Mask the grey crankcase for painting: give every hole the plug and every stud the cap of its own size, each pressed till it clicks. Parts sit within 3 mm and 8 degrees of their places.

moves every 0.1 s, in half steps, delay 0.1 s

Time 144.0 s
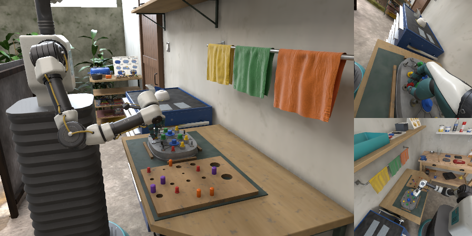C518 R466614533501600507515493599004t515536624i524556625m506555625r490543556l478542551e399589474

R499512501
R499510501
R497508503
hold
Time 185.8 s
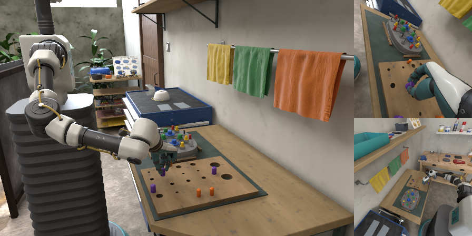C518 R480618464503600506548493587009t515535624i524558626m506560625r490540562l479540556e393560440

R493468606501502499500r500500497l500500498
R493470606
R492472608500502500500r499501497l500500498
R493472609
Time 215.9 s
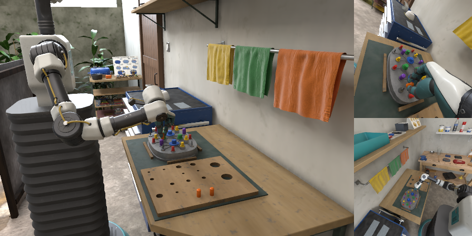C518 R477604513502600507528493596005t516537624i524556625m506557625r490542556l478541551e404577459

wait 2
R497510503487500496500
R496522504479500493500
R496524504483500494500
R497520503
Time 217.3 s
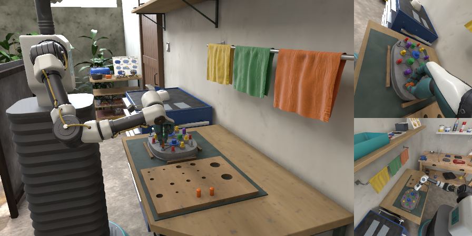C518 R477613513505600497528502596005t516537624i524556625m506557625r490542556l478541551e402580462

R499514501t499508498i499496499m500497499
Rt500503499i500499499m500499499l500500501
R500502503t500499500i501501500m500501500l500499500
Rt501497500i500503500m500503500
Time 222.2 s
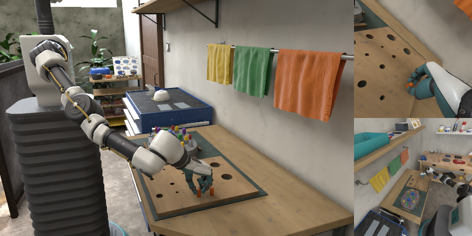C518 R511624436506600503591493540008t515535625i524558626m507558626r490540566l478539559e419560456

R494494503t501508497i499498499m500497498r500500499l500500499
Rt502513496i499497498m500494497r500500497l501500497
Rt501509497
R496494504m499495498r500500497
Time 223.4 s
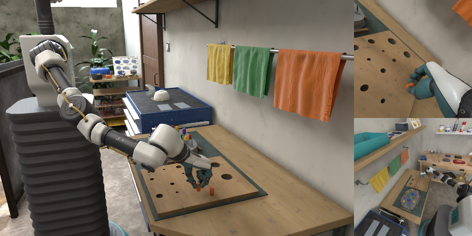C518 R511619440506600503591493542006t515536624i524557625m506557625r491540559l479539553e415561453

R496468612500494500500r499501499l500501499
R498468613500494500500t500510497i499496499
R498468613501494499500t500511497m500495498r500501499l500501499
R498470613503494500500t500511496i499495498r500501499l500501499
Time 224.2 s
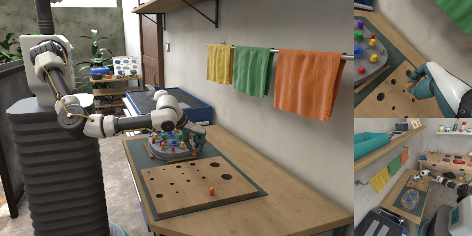C518 R510608485506600503587493549005t515537624i524557625m506557625r490542556l478542551e411570457

R498478613500494500500
R496482612500494500500
R497486596500494500500
R497492582503494500500
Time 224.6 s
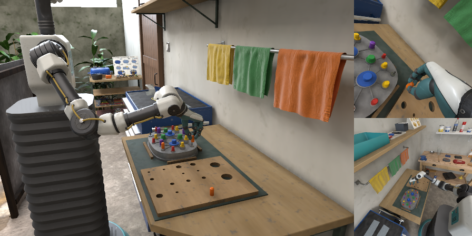C518 R510604508506600503585493553006t515536624i523557625m506557625r490543556l478542551e415577470

R496496561
R496498541500498500500
R497498523
R499502510
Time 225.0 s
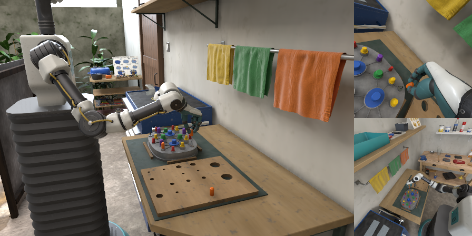C518 R509604522506600504583493555006t515536624i523557625m506557625r490543556l478542551e418580479

R497502503
R497502500
hold
hold
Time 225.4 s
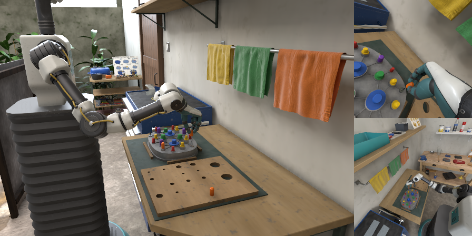C518 R509605523506600504583493555006t515536624i523557625m506557625r490543556l478542551e418581480

hold
hold
hold
R499498501
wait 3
R497508500
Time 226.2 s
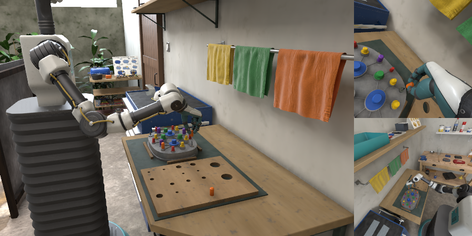C518 R510605523506600504583493555006t515536624i523557625m506557625r490543556l478542551e418581480

R497522500
R496526501
R497518503
R499514501
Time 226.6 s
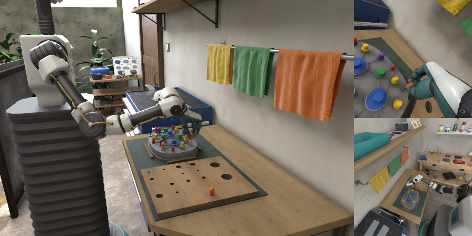C518 R509610523505600504583493555006t515536624i523557625m506557625r490543556l478542551e417582480

R497512500t499508498
R496510501
R496508501
R497504503
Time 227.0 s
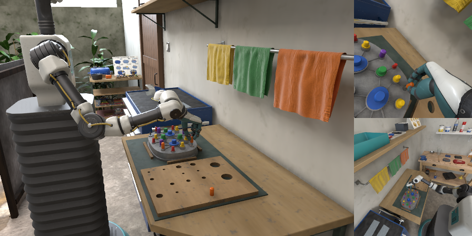C518 R509613523506600504583493555006t514536625i523557625m506557625r490543556l478542551e416583481

hold
hold
hold
R497506500t500509497i499496499m500495498
R497512500t500507498i500497499m500496499
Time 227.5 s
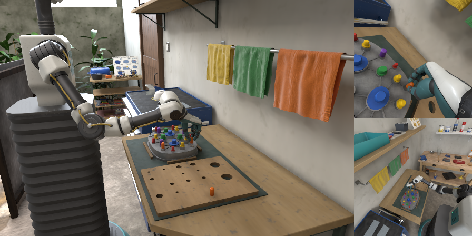C518 R509614523506600504583493555006t514536625i523557625m506558625r490543556l478542551e416583481

R499510501t500502500i500499500m500499500
Rt500499500i500501500m500501500
Rt500497500i500504500m500503500
Rt500495500i500506500m500505500
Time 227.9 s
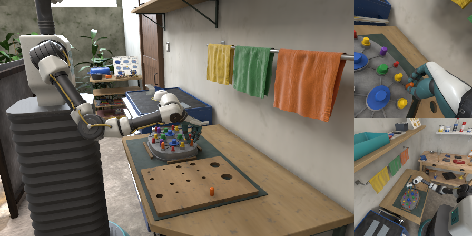C518 R510616523505600504583493555008t514535625i524558625m506559626r490543556l478542551e415584481

Rt500491500i500509500m500509500r500500503l500498504
Rt501494499i500506500m500506499r500499504l500499503
Ri500503500r500498507l501498506
Rt501500500m500499500r500499504l501500503
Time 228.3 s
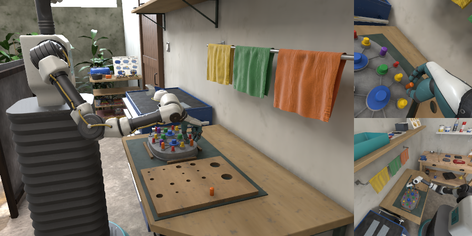C518 R509616523506600504583493555023t514528624i524566625m506566625r490542559l478540554e415584481

Rm500499500r499501504l500500503
R496494501r500500502l500500502
R496484501r500500502
R497472497500502500500
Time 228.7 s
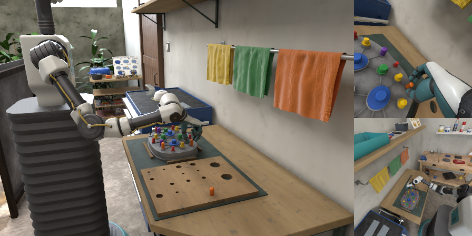C518 R509615523506600504583493555023t515528625i524566625m506565625r490542564l478540558e415584481

R503462477500508500500r500499501l501500501
R506460452500512500500r500499501
R508468421500514500500
R511480398500516500500r500500501l500499501
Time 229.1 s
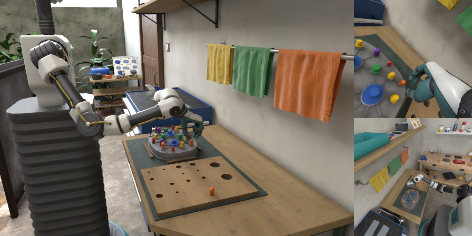C518 R510608516506600503586493550023t515528625i524566625m506565625r490540565l479540559e416581477

R512492391500516500500r500500501
R514496390499516499500
R514502390499516499500
R512504391500516500500
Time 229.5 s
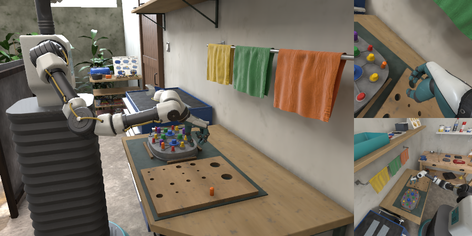C518 R514607492506600503591493540023t515528625i524566625m506565625r490540566l479539560e414574465

R512508391500518500500
R514508390499518499500
R514510390499516499500
R512510391500516500500
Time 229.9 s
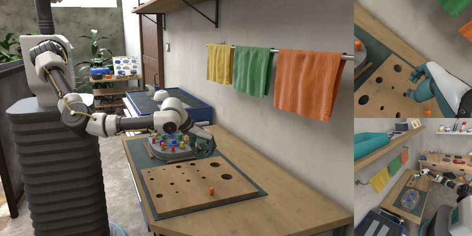C518 R517610469507600502596493529023t515528625i524566625m506565625r490540566l479539560e413568457

R512510394500516500500
R512510402499516499500
R510508417499514499500
R507508436499512499500
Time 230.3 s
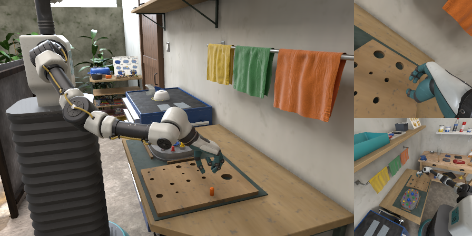C518 R520613447507600502598493518023t515528625i524566625m506565625r490540566l479539560e417562455

R504504456499510499500
R501500473
R500500489497504500500
R499502499
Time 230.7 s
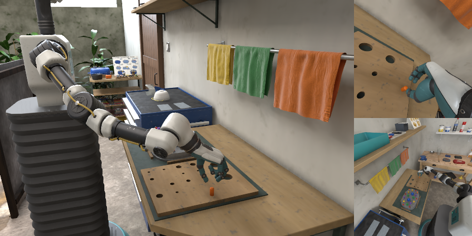C518 R522614438507600501599493512023t515528625i524566625m506565625r490540566l479539560e421559456

hold
hold
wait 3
R496494504
hold
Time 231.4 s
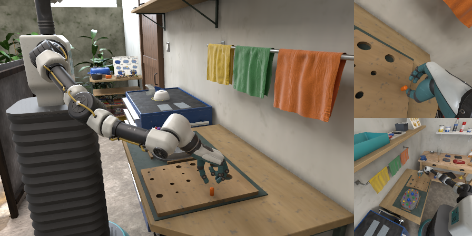C518 R522615438507600500599493511023t515528625i524566625m506565625r490540566l479539560e421559457

R494494503
hold
hold
R497508503
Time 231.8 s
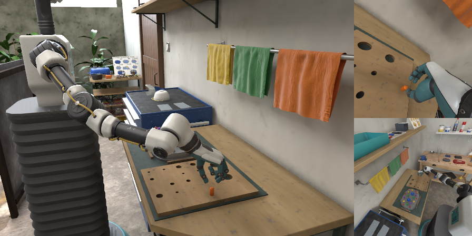C518 R522615438507600500599493511023t515528625i524566625m506565625r490540566l479539560e420559456

R497522503
R496528504
R497526503
R497518503500500500500
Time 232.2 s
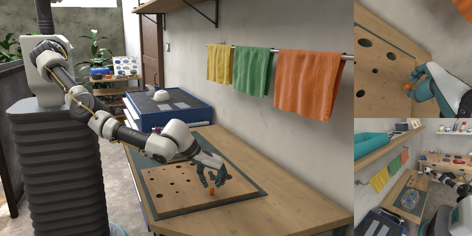C518 R522620438507600500599493511023t515528625i524566625m506565625r490540566l479539560e421560458

R496512504t500506499i500496500m500496500
R494506503
R496502501t500505500i500496500m500496500
Rt500503500i500496500m500496500
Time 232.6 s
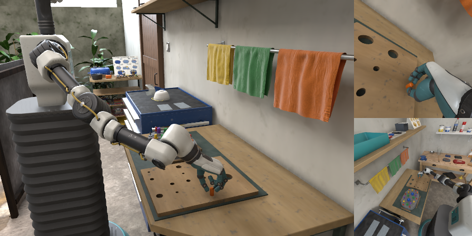C518 R522624438507600501599493511014t515533624i524562625m506562625r490540566l479539560e423560460

R497496503t500503500i500496500m500496500
Rt500504500i500496500m500496500
Rt500504500i500495500m500496500
R494492503500498500500t500499500i500495500m500501500
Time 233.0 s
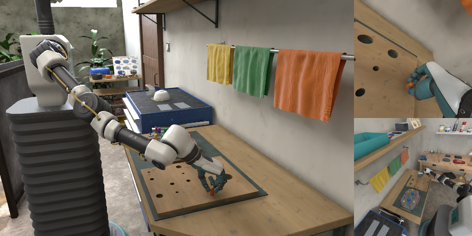C518 R522624438507600501599493511009t515535625i524559625m506558625r490540566l479539560e424560460

R494482503500490500500t500503498i500499499m500499499
R494472506500484500500t501508497i499498498m500497498r500500498l500501498
R486466523500482500500t501510497r500500497l501500497
R475466545500484500500t501507498
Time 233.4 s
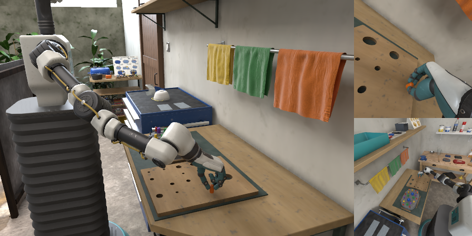C518 R522621438507600501598493519007t515536624i524557625m506558625r490540565l478539559e424559460

R461468568500484500500t501507498i499497499r500500497l501501497
R452468582501482499500t501508498i499496499m500496499r500500497l501500497
R448468595501480499500t501509497i499495499m500495498
R448470598500484500500t501510497r500500497l500500498
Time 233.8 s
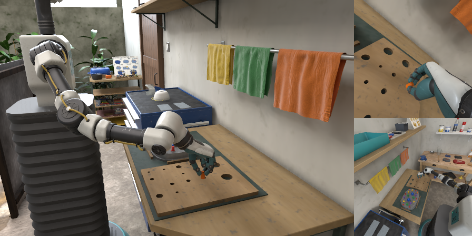C518 R514615453507600502595493531006t515537624i523558625m506558625r490540561l479540555e412564453

R447472602501484501500l500500498
R447476602501482501500i499495498r500501497l500500498
R448478601501480501500l500501498
R447480602501478501500
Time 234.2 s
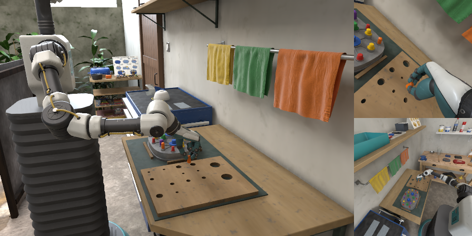C518 R503610473507600502590493543006t515537624i524557625m506558625r491541558l479539553e403565447

R448480603501476501500r499501498
R449482602500476500500
R448484601501476499500l500501499
R447486602501478501500
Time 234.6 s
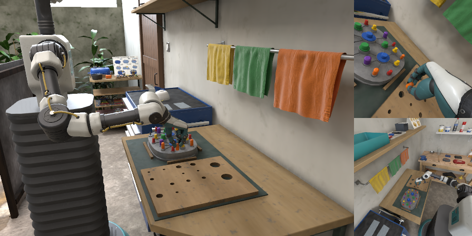C518 R492607494506600503582493557006t515537624i524557625m506558625r490542557l479541552e399567447

R448488601501478501500t501509497r500502499
R449488602501478501500
R448488603500476500500
R447488602500476500500
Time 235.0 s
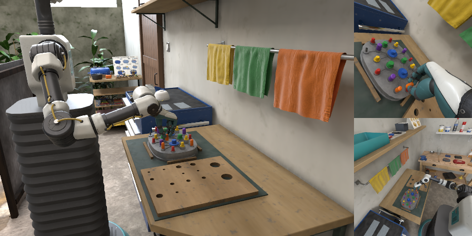C518 R481605515505600505572493569006t515537624i523557625m506558625r490543556l478541551e398574453

R448490601500480500500
R448494601501486501500
R448494601501486501500
R449496596500482500500
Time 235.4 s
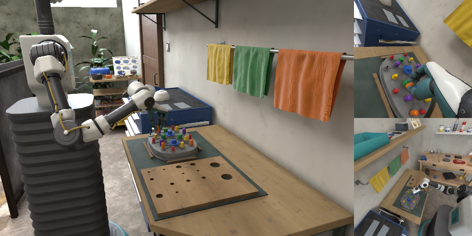C518 R470604536505600505562493578006t515537624i523557625m506558625r490543556l478541551e398586468

R455498585500480500500
R463498571500482500500
R473500552500482500500
R482500535500482500500
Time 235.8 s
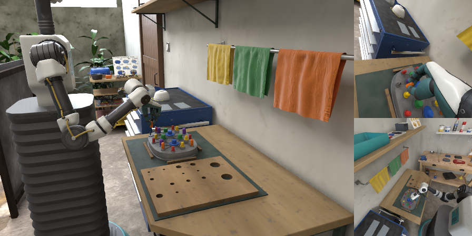C518 R461603552504600506551493586006t515537624i523557625m506558625r490543556l478541551e395596488

R489502520501486501500
R494502509
R499504501500498500500
hold
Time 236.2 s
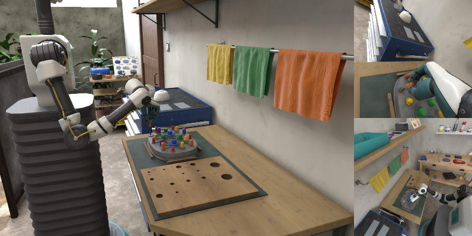C518 R459604556503600507544493590006t515537624i523557625m506558625r490543556l478541551e394598493

hold
Rm499494497
hold
hold
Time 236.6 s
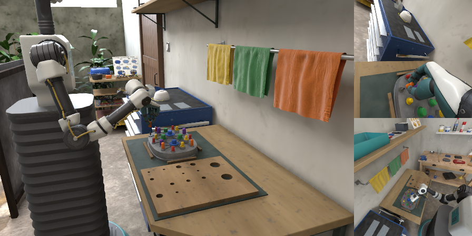C518 R459605556504600506544493590006t515537624i523557625m506558625r490543556l478541551e394598493

R501500501
hold
hold
R499500501
R497510500
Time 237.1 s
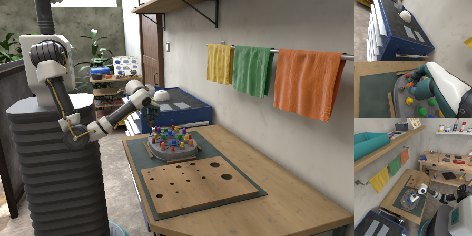C518 R460605556503600506544493590006t515537624i523557625m506557624r490543556l478541551e394598493

R497522500
R497524500
R497522503
R499518504
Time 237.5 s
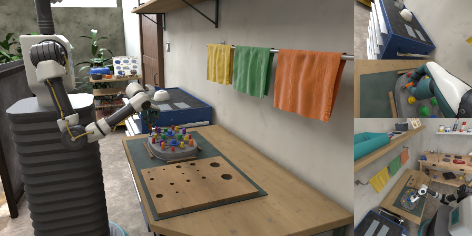C518 R459609555504600506544493590006t515537624i523557625m506557624r490543556l478541551e392598493

R500514503
R500510503
R499508501
R499504501
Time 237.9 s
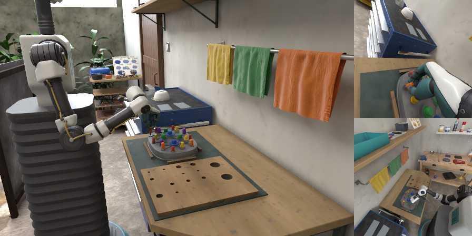C518 R459612555504600506544493590006t515537624i523557625m506557624r490543556l478541551e390599493

hold
hold
hold
R499508501
R499514501t500507498i499497499m500496499
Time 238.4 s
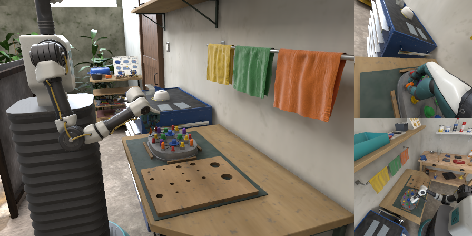C518 R459613555504600506544493590006t515537624i523557625m506557624r490543556l478541551e389599493

R499512501t500502500i500499500m500499500
Rt500499500i500501500m500501500
Rt500497500i500503500m500503500
Rt500495500i500505500m500505500
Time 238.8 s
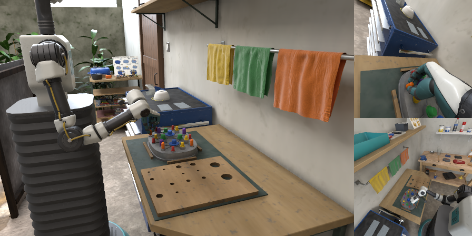C518 R459616555504600506544493590008t515535624i524558625m506559625r490543556l478541551e388599493

Rt500493500i500507500m500507500r500498504l500500503
Rr500499503l500499503
Rr500498507l501498506
R500496503m501501500r500499504l500499504
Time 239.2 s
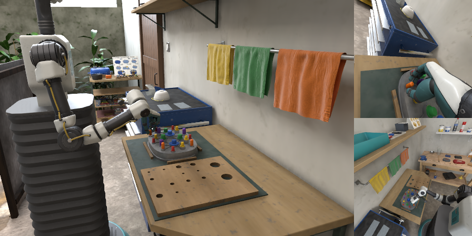C518 R459616555503600506544493590022t515529624i524565625m506566625r490542559l478541553e388599493

R500488503r500500504l500500503
R500480503r500500502l500500502
R499470501r500500502
R499468501r500500502
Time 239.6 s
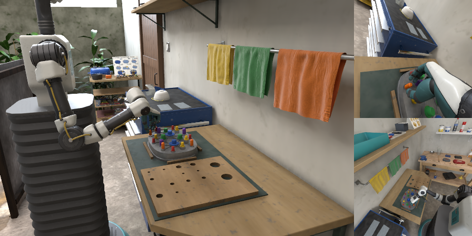C518 R459612555504600506544493590023t515528624i524566625m507566625r490541564l478540558e390599493

R499472501r500500502l501500501
R500480503r500499501
R499488501r500499501
Rl500499501
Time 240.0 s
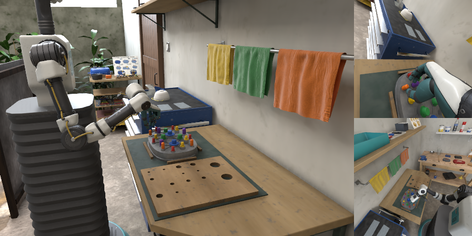C518 R460609555504600506544493590023t515528624i524566625m507566625r490541566l479540559e392598493

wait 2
Rt504501501i501505501m500501501
Rt528514497i502523501m500514504r500499505l500500501
Rt547533485i503549493m500541504r498509535l500500514
Rt547551468i502560481m499569489r494551554l493523540
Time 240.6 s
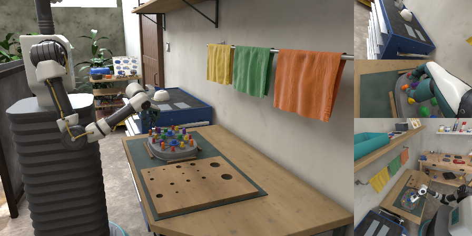C518 R459608555504600506544493590028t531534624i525579627m507574628r490539569l478539560e392598493

Rt522558457i501550476m498565480r492596532l483565537
Rt497548462i500531478r494596498l479578514
Rr498560477l486562488
Rt491509495i499502499m499503498r500520484l496527484
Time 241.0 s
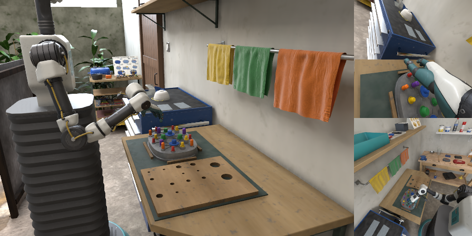C518 R459608555503600506544493590033t568592583i527636604m505643613r482624614l463593604e392598493

Rt497493506i493478518m499480511r500497503l500507494
Rt494478513i490445529m499433513r502451521l502484510
Rt483465511i492420522m501404481r506408503l510441512
Rt470455501i497429508m502422455r507408464l517422484
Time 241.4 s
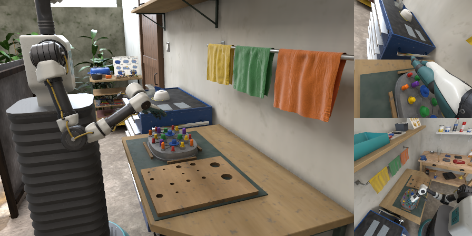C518 R459608555504600506544493590000t555589586i518607624m504602626r483616617l460611595e392598493

Rt472463494m502462453r505445446l514439461
Rt480475495i501483496m501492476r502485461l511475463
Rt491490497i500496499m500499492
Rt497497498i500497499l501500494
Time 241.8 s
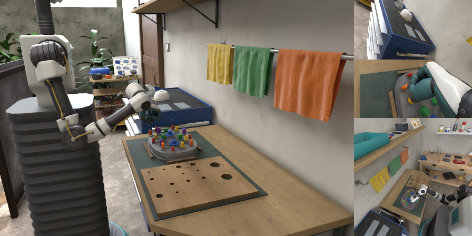C518 R459608555504600506544493590000t526549583i517551625m506544577r490540569l477539566e392598493

R500500503t497498497l500500496
R500504503t498498499
R501506501t498498499
R501506501i500499500
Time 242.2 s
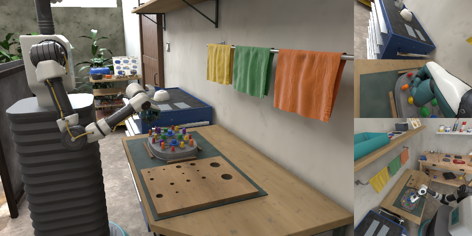C518 R460609555504600506544493590000t521545581i517548624m506544575r490540567l478539560e392598493

R501508501
R500514500i500500501
R499516501
R499516501
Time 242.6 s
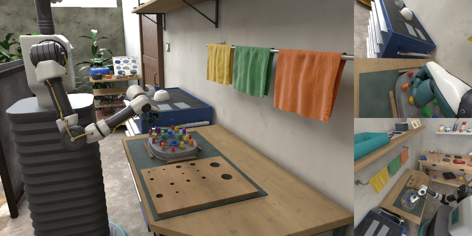C518 R460611555503600506544493590000t521544581i517547624m506544575r490540566l478539560e391599493

R499516501
R499526499499500501500
R499532499
R497538497i499503501
